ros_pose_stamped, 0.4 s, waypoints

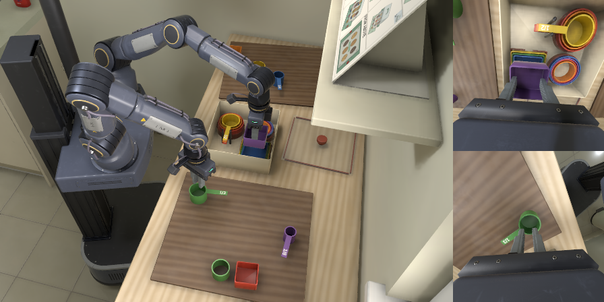R 339 -308 97, 1 1 -100, -71 70 0, 16. L 544 -150 134, 0 1 -100, 32 95 1, 48. Base. Camera 350 -1082 1143, 6 65 -76, 100 -10 0
right_pose: {position: {x: 0.3394, y: -0.3083, z: 0.0967}, orientation: {x: -0.386, y: 0.923, z: 0.002, w: 0.004}}
right_gripper: {position: 0.0162}
left_pose: {position: {x: 0.5443, y: -0.1502, z: 0.1341}, orientation: {x: -0.160, y: -0.987, z: -0.003, w: 0.000}}
left_gripper: {position: 0.0483}
base: {forward: 0.0000, left: 0.0000, turn_left: 0.000}

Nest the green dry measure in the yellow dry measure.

right_pose: {position: {x: 0.3384, y: -0.3100, z: 0.0897}, orientation: {x: -0.390, y: 0.921, z: -0.001, w: 0.002}}
left_pose: {position: {x: 0.5443, y: -0.1542, z: 0.1312}, orientation: {x: -0.161, y: -0.987, z: -0.003, w: 0.001}}
left_gripper: {position: 0.0517}
